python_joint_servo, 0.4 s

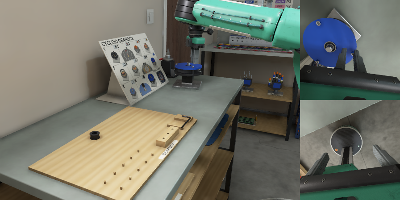R joints 143 42 -100 125 -44 89 -100, 347 -140 377, 0 1 -100, 0 -100 -1, 110. L joints 101 8 -102 77 -78 82 124, 628 -48 141, 0 0 -100, -83 55 0, 18. Torso joints 617. Base. Camera -23 1126 403, 59 -74 -33, -78 -62 0
right.servo_j([2.489, 0.731, -1.745, 2.182, -0.761, 1.561, -1.751])
right.gripper.move(0.110)
left.servo_j([1.756, 0.135, -1.778, 1.343, -1.353, 1.436, 2.160])
left.gripper.move(0.018)
torso.move(0.617)
base.move(0.000, 0.000, 0.000)

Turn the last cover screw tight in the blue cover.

left.servo_j([1.792, 0.157, -1.826, 1.379, -1.314, 1.404, 2.719])
